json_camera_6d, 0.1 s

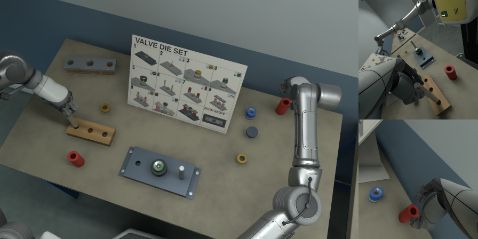R 411 -79 1191, 0 42 91, -20 -89 41, 49, tips 13 18 134, 26 83 136, 7 83 136, -11 43 71. L -395 -30 1089, 1 41 91, -94 -30 14, 9, tips 16 -37 134, 26 -64 136, 6 -62 134, -11 -47 60. Base. Camera 1157, -1 -41 -91
{"right": {"position": [0.411, -0.079, 1.191], "rotation": [-0.980, 0.181, -0.078, -0.197, -0.891, 0.409], "gripper": 0.049, "thumb": [0.013, 0.018, 0.134], "index": [0.026, 0.083, 0.136], "middle": [0.007, 0.083, 0.136], "ring": [-0.011, 0.043, 0.071]}, "left": {"position": [-0.395, -0.030, 1.089], "rotation": [-0.336, 0.860, -0.383, -0.942, -0.303, 0.144], "gripper": 0.009, "thumb": [0.016, -0.037, 0.134], "index": [0.026, -0.064, 0.136], "middle": [0.006, -0.062, 0.134], "ring": [-0.011, -0.047, 0.060]}, "base": [0.000, 0.000, 0.000]}

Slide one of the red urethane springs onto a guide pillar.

{"right": {"position": [0.411, -0.069, 1.210], "rotation": [-0.980, 0.181, -0.079, -0.197, -0.892, 0.407], "gripper": 0.049, "thumb": [0.013, 0.018, 0.134], "index": [0.026, 0.083, 0.136], "middle": [0.007, 0.083, 0.135], "ring": [-0.011, 0.043, 0.071]}, "left": {"position": [-0.355, -0.013, 1.070], "rotation": [-0.336, 0.861, -0.382, -0.942, -0.300, 0.152], "gripper": 0.000, "thumb": [0.017, -0.056, 0.127], "index": [0.023, -0.052, 0.131], "middle": [0.006, -0.054, 0.130], "ring": [-0.011, -0.047, 0.060]}, "base": [0.000, 0.000, 0.000]}
